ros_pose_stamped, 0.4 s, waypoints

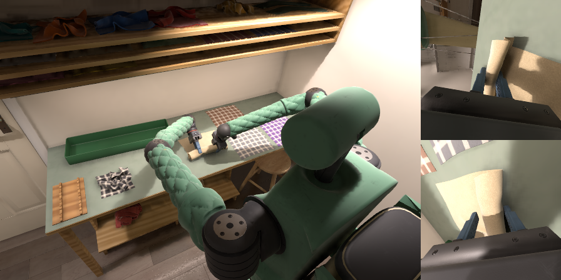R 768 -183 35, 40 -3 -92, -91 8 -40, 57. L 776 -69 35, -82 8 -57, 57 -5 -82, 22. Base. Camera -77 426 1045, 61 -41 -68, -52 -85 4
right_pose: {position: {x: 0.7682, y: -0.1835, z: 0.0349}, orientation: {x: -0.660, y: 0.723, z: -0.151, w: 0.139}}
right_gripper: {position: 0.0572}
left_pose: {position: {x: 0.7758, y: -0.0691, z: 0.0349}, orientation: {x: -0.656, y: -0.596, z: 0.311, w: 0.342}}
left_gripper: {position: 0.0217}
base: {forward: 0.0000, left: 0.0000, turn_left: 0.000}

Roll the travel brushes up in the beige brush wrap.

right_pose: {position: {x: 0.7705, y: -0.1754, z: 0.0350}, orientation: {x: -0.636, y: 0.696, z: -0.248, w: 0.224}}
right_gripper: {position: 0.0522}
left_pose: {position: {x: 0.7758, y: -0.0692, z: 0.0350}, orientation: {x: -0.656, y: -0.596, z: 0.311, w: 0.342}}
left_gripper: {position: 0.0166}
